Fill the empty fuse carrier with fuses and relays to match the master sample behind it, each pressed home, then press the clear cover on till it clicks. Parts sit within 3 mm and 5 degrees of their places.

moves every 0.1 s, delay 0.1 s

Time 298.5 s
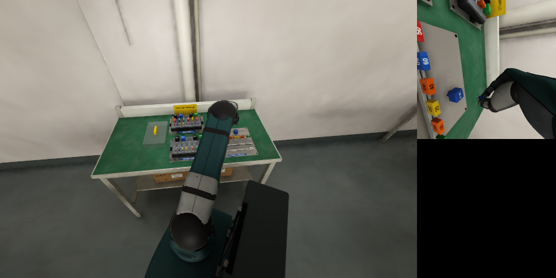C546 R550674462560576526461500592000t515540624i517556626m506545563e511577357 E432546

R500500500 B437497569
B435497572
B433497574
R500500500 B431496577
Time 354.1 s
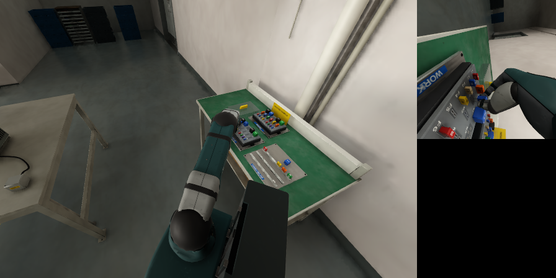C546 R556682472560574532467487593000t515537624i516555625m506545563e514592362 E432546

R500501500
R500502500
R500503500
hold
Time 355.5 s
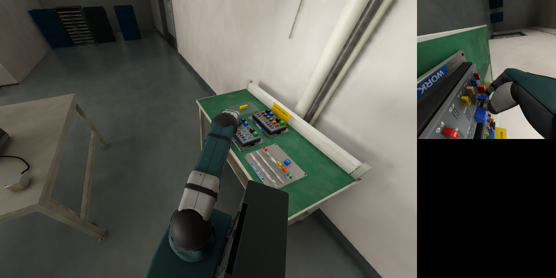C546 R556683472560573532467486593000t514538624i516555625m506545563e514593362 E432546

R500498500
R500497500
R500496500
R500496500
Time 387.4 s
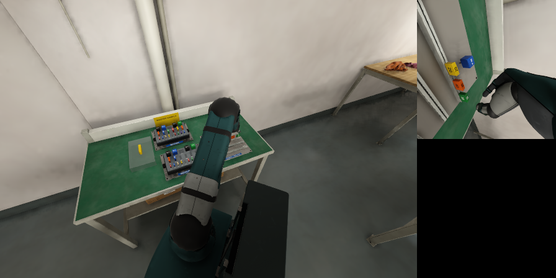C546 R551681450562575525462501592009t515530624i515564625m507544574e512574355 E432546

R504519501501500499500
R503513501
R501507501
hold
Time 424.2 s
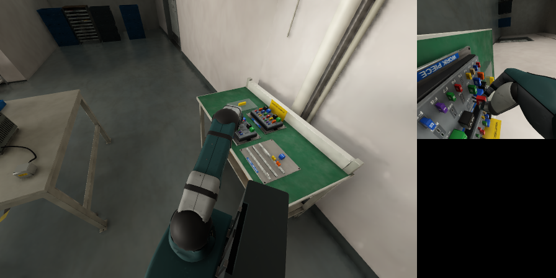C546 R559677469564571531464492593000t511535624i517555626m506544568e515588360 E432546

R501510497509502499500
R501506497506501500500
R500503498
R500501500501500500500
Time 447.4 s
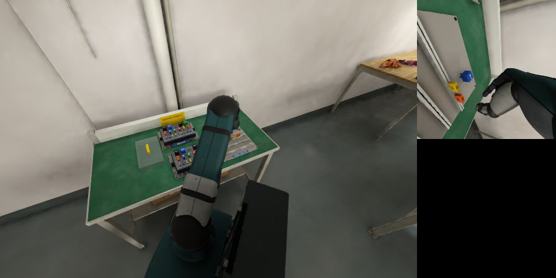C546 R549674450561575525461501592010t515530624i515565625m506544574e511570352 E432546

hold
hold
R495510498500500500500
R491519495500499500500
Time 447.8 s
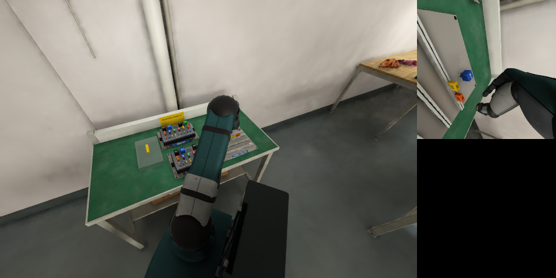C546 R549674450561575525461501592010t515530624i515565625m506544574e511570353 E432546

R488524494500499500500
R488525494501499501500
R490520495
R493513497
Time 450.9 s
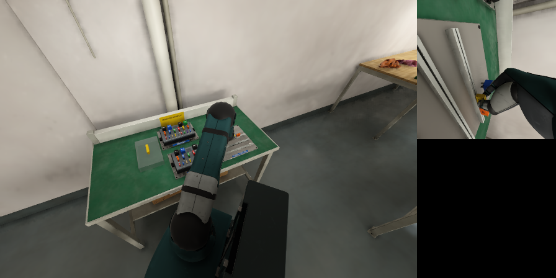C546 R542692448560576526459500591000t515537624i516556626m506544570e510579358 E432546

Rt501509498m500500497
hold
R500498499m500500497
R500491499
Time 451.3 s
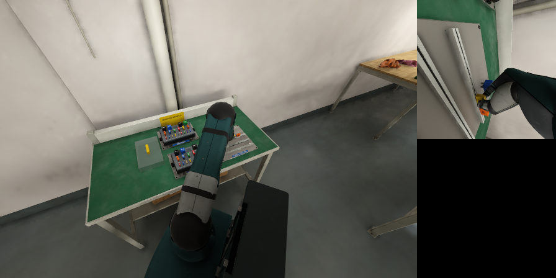C546 R542692447560576526459500591000t515537625i516556626m506544567e510579358 E432546

R500483501
R502474504m500500497
R505468509
R512468521500501500500
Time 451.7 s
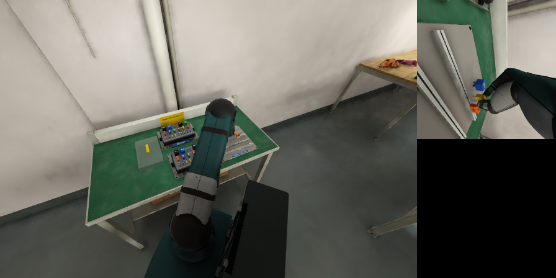C546 R543681449560576526459500591000t515537625i516556626m507544564e509573355 E432546

R518473532
R522485540500501500500
R523495543501502500500
R522500540
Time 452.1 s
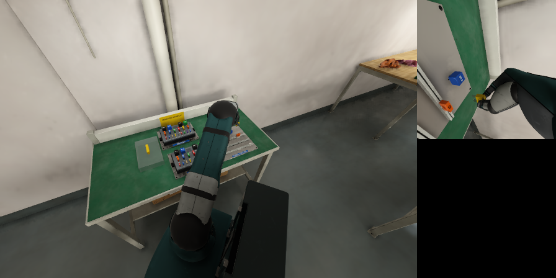C546 R552674466560576525461500592000t515537625i516556626m507544563e512581358 E432546

R518500533
R509500519
R502500506501500500500
hold
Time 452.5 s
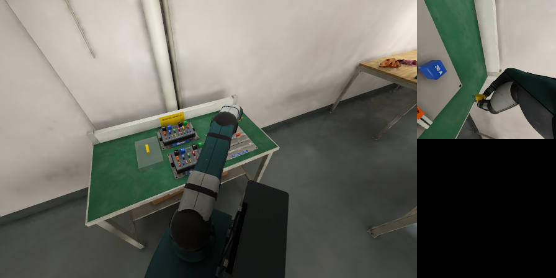C546 R557674475561576525462500593000t515537625i516556626m507544563e514592362 E432546

hold
B499500501
B497500503
B492500508
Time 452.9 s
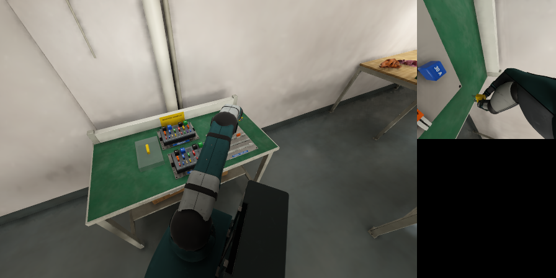C546 R557674475561575525462500593000t515537625i516556626m507544563e514592362 E432546

B487500513
B481500515
B476500518
B470500522
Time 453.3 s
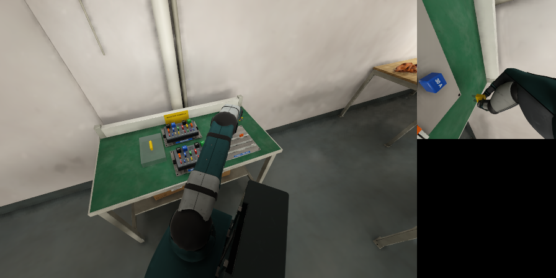C546 R557674475561575525462500593000t515537625i516556626m507544563e514592362 E432546

R500500500 B465500527
B461500533
R499500500 B457500539
B452499545
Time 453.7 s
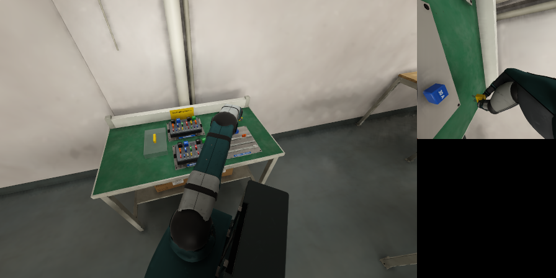C546 R557674475561575525462500593000t515537625i516556626m507544563e514592362 E432546

B448499552
R500500500 B445499556
B441498561
B438498567
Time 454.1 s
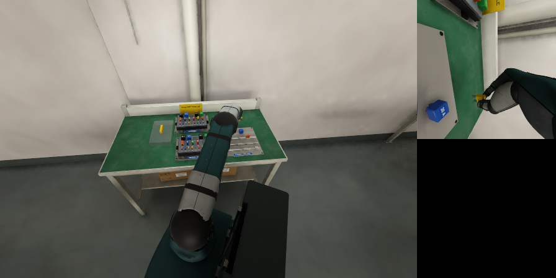C546 R557674475561576525462500592000t515537625i516556626m507544563e514592362 E432546

B435497570
R500500500 B433497574
B431496576
B430496579
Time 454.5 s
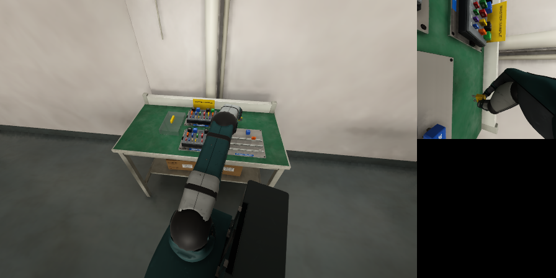C546 R557674475560576525462500592000t515537625i516556626m507544563e514592362 E432546

R500500500 B429495579
B428495579
B427495579
B428495578
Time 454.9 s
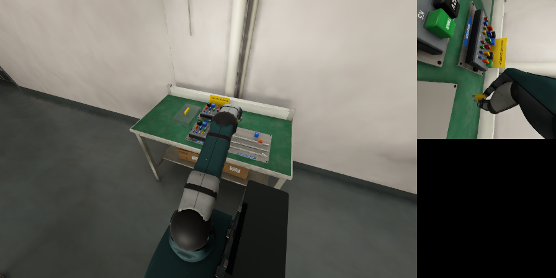C546 R557674475560576525462500592000t515537625i516556626m507544563e514592362 E432546

B429495578
B430495576
B431495575
B432495573
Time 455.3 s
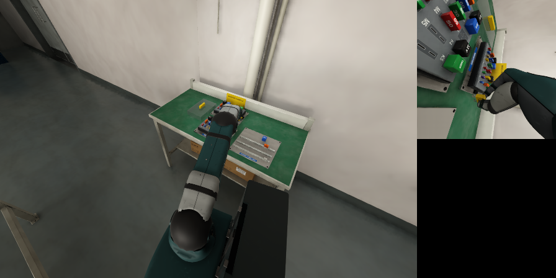C546 R557674475560576525462500592000t515537625i516556626m507544563e514592362 E432546

B434495570
B438496566
B441496562
B444496560
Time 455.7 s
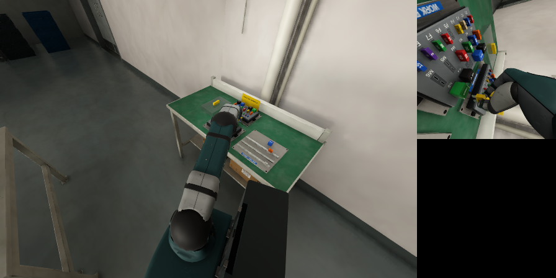C546 R557674475560576525462500592000t515537625i516556626m507544563e514592362 E432546

R500500500 B448496556
B452497550
R500500501 B457497545
B461498540
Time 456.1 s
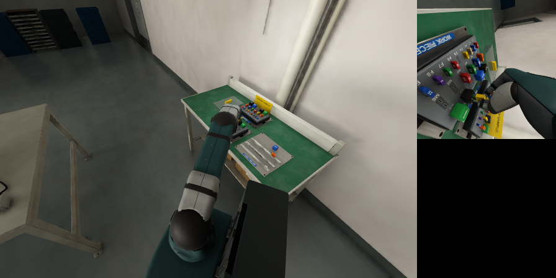C546 R557674475560576525462500592000t515537625i516556626m507544563e513592362 E432546

B466498534
B471498529
R500500500 B476499523
B482499515
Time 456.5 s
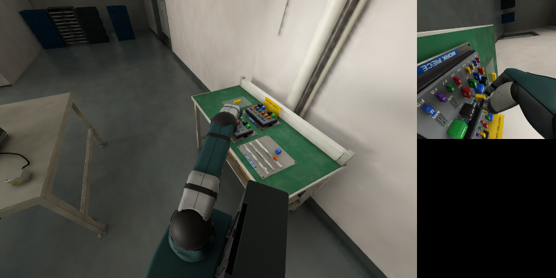C546 R557674475561576525462500592000t515537625i516556626m507544563e514592362 E432546

R501500500 B487499511
B492499507
hold
hold
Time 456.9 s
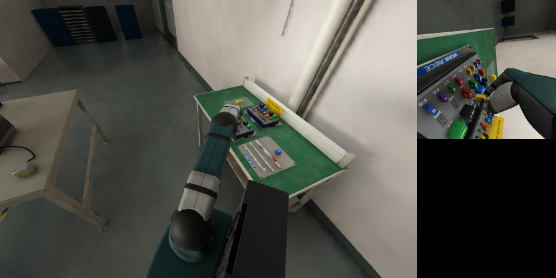C546 R557674475561576525462500593000t515537625i516556626m507544563e514592362 E432546

hold
hold
hold
hold
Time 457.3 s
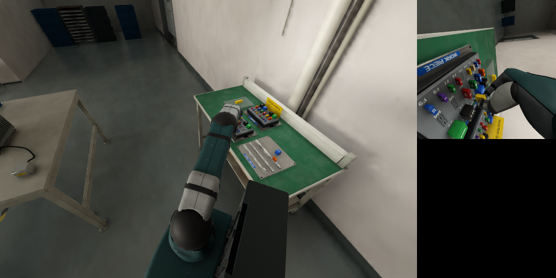C546 R557674475561576525462500593000t515537625i516556626m507544563e514592362 E432546

hold
hold
hold
R502507491503501499500
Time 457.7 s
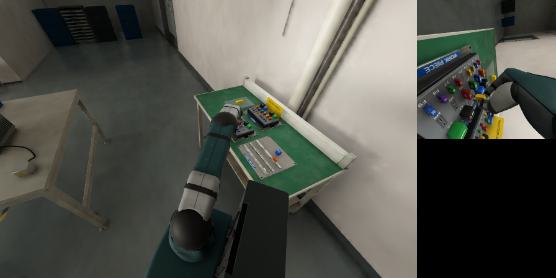C546 R557674475561576525462500593000t515537625i516556626m507544563e514592362 E432546

R504515483506502499500
R504515482506502499500
R503511486505502499500
R502506492
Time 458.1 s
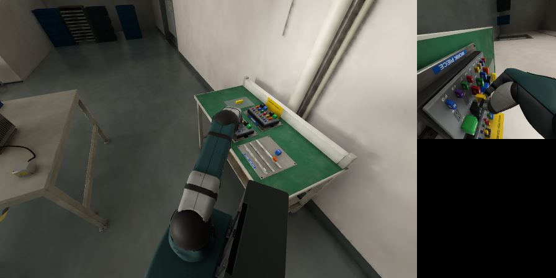C546 R559679469562572530465492593000t515537625i516556626m507544563e515588360 E432546

hold
hold
R500500500
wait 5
R500500500499499499500
R500501500
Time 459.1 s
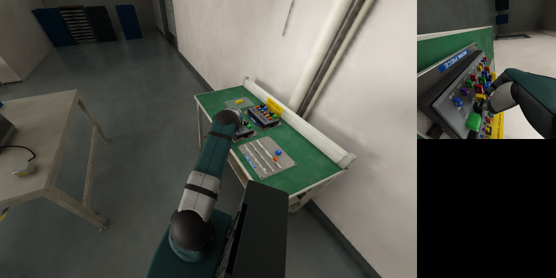C546 R559680468563572530465492593000t515537625i516556626m507544563e515588360 E432546

R500502500498499498500
R500502500498498498500
R499502500498498498500
hold
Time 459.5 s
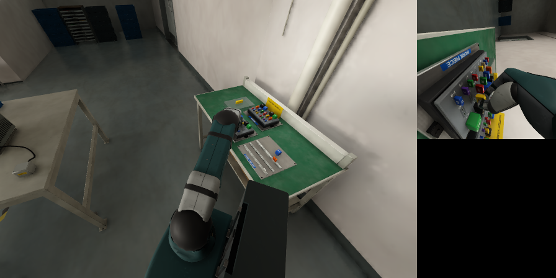C546 R559681468564571529462496593000t515537625i516556626m507544563e515589360 E432546

R500501500
R500502500
R500502500
R500502500
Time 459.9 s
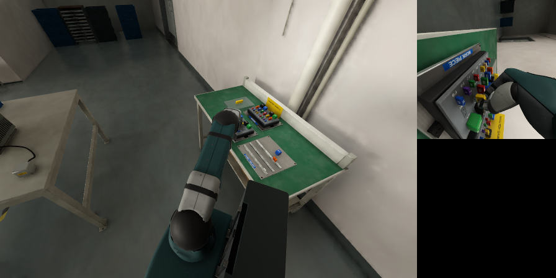C546 R559681468564571529462497592000t515537625i516556626m507544563e515590361 E432546

R501502499
R501503499
R501504500
hold
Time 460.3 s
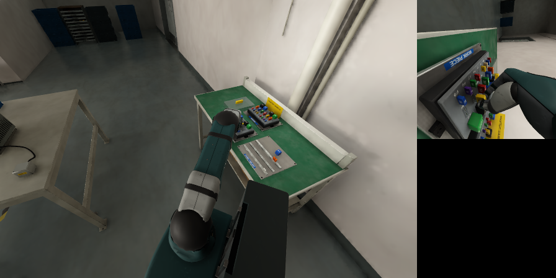C546 R559682468564571529462497592000t515537625i516556626m507544563e515590361 E432546

R501502500
hold
hold
hold
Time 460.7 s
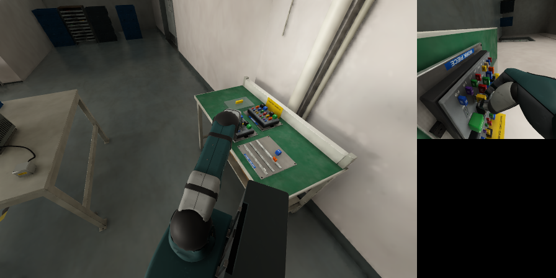C546 R559682468564571529462497592000t515537624i516556626m507544563e515590361 E432546

hold
R501503499t503518493i503482492m500500501
R501505499t505530486i506471485
R501507499t507536481i508465479
R501507499i508465479m500501499
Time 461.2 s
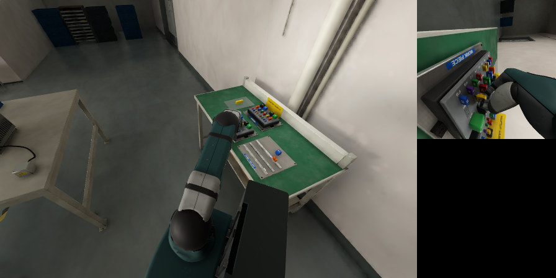C546 R560683468564571529462497592000t515538624i516555626m507544564e516591361 E432546

R501507499t507536481i508464479
R501509499499500500500
R501510499
R501511498
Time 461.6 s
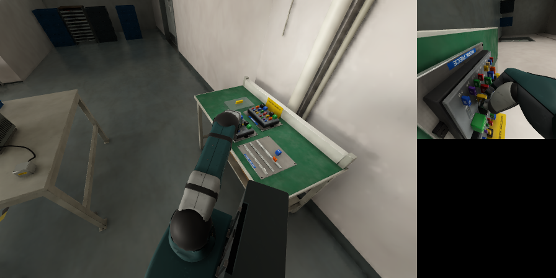C546 R560684468565570530462496592000t514539624i516556626m507545563e516592362 E432546

R501512498
R501513499
R501512499
Rt506535481i508464478
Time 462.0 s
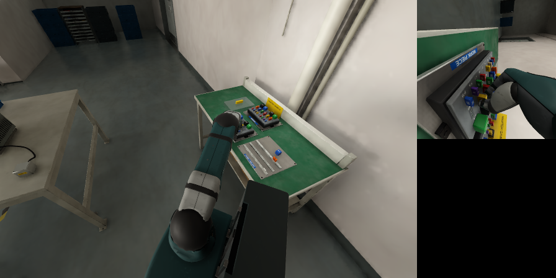C546 R560685468565570530462496592000t514539624i516556626m507545563e516593362 E432546

hold
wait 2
R501504500t503519492i504480491
R500500500t500499500i500499500
R500500500t500498500i500502500
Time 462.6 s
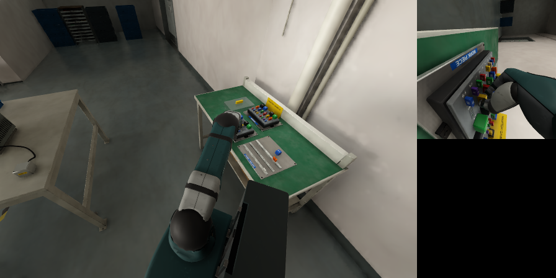C546 R560685468565571529462497592000t514539624i516556626m507545563e516592361 E432546

Rt500496500i500504500
Rt500495500i499505499m500500502
Rt501495500i499505499m500499506
R500497500i499503499m500499504
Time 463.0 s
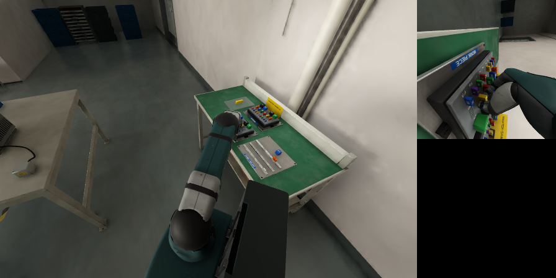C546 R559685468564571529462497592004t514534624i516560625m507545564e516592361 E432546

R500495500t501499500i500502500m500499507
R500492501i500502501
R500489500t501498501i500503501m500500505
R498482496m499500503
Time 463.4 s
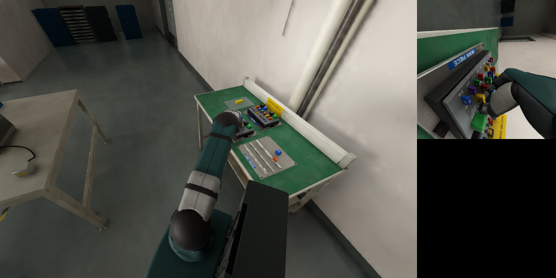C546 R559683468564571529462497592006t515532624i515563625m507544571e515590361 E432546

R494477490499500501500i500501500
R485481478498500502500t500499500
R478489466497499502500m500500501
R478495464496499502500
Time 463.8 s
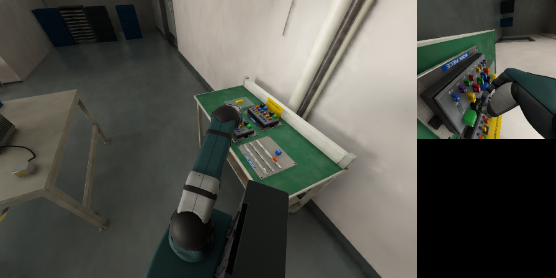C546 R555675461563572528461498592009t515530625i516564626m506544574e512576356 E432546

R481498470496500502500
R489500483
R497501494499500501500
hold
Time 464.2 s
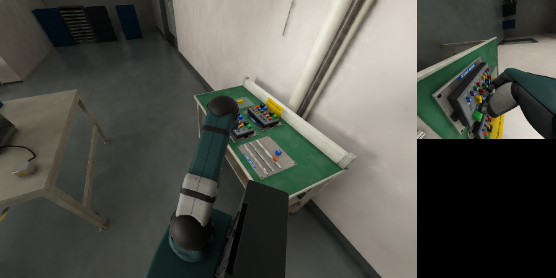C546 R548674450561575526460500592010t515529625i516565626m506544574e510569352 E432546

hold
hold
hold
B501500498
B505500494
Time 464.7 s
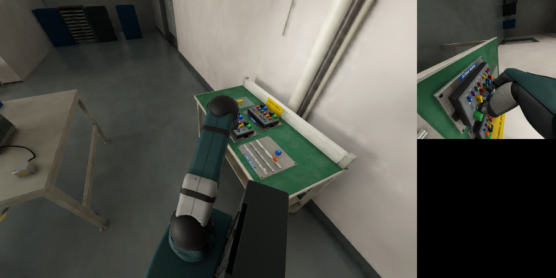C546 R548674450561575526461501592010t515529625i516565626m506544574e510569352 E432546

B511500489
B517500486
B522500483
B527500479
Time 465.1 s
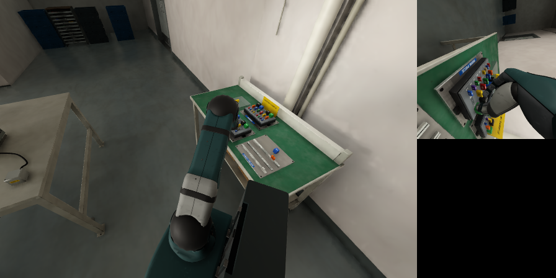C546 R548674450561575526461501592010t515529625i516565626m506544574e510569353 E432546

B532500474
R500500500 B537500469
B542500462
R501500500 B546499456
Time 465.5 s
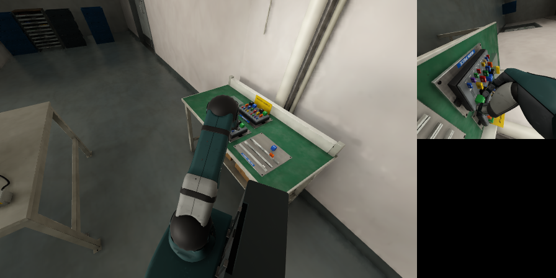C546 R548674450561575526461501592010t515529625i516565626m506544574e509569353 E432546

R501500500500500500500 B550499449
B554499444
B558498439
B561498433
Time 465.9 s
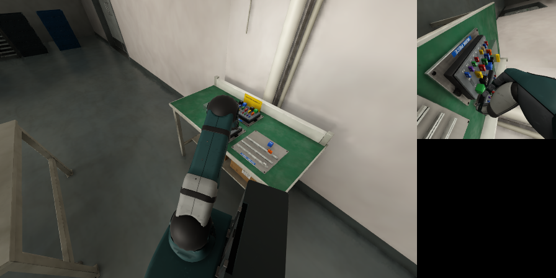C546 R548674450561575525461501592010t515529625i516565626m506544574e509569354 E432546

B564498430
R501500500 B566497425
B568496421
B570496420
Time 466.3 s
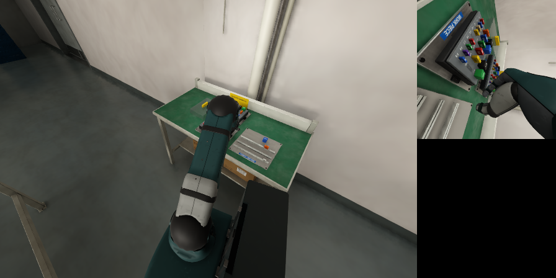C546 R549674450561575525461501592010t515529625i516565626m506544574e509569354 E432546

B571496420
B572495418
B572495417
B572495419
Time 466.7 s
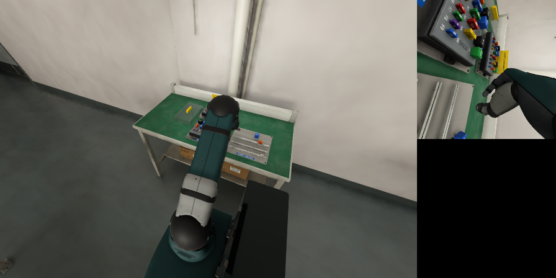C546 R549674450561575525461501592010t515529625i516565626m506544574e509569354 E432546

B572495420
B571495421
B569495422
B567495425
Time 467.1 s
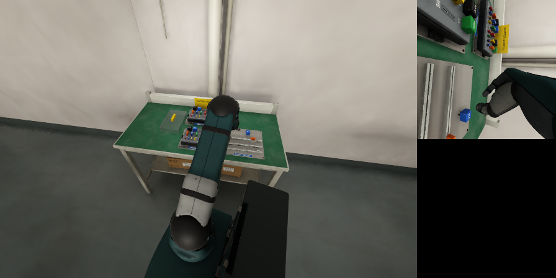C546 R549674450561575525461501592010t515529625i516565626m506544574e510569353 E432546

B565495428
B563495431
B559496435
B556496440
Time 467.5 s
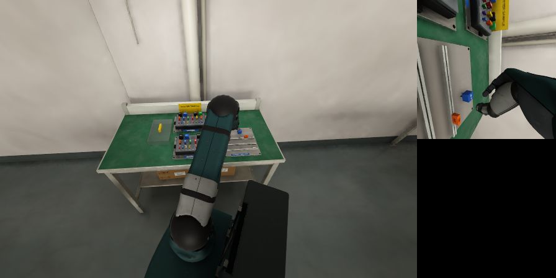C546 R549674450561575525461501592010t515529625i516565626m506544574e510569353 E432546

R500500500 B552497444
B547497448
B543497452
R501500500 B539498458
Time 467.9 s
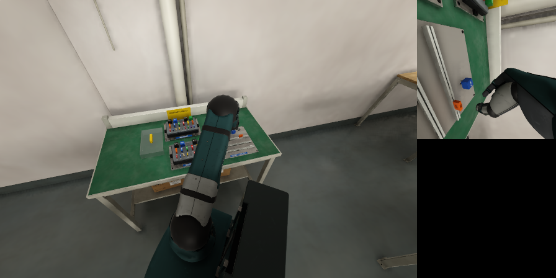C546 R549674450561575525461501592010t515529625i516565626m506544574e510569353 E432546

B534498465
B528498470
R501500500 B523499476
R500500500 B518499483
